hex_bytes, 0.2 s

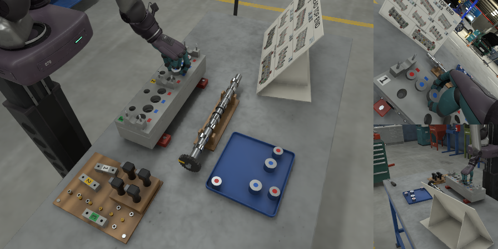R -65 590 755, 0 100 0, 97 0 -26, 27, tips 15 24 124, 24 65 125, 6 66 126, -11 43 56, -22 42 50. Base. Camera 1568, -4 76 65, 100 5 0

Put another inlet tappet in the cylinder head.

800800800800800800B947FF77F81A80C84080D80084D81A800800800800800800800800800
